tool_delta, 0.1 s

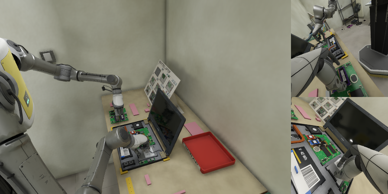R -64 724 647, 7 100 5, 76 -9 65, 5, tips 16 35 135, 17 66 136, 7 47 80, -11 43 71. L -238 716 960, -13 99 -3, -31 -1 95, 41, tips 12 -11 134, 16 -90 135, 7 -48 80, -11 -43 71. Base. Camera 1602, -3 52 86, 100 6 0

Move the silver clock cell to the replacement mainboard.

R500500501t500499499i500500500m500500500r500500500 L501488489500500500499t500500500i500500500m500501499r500500499 B500500500
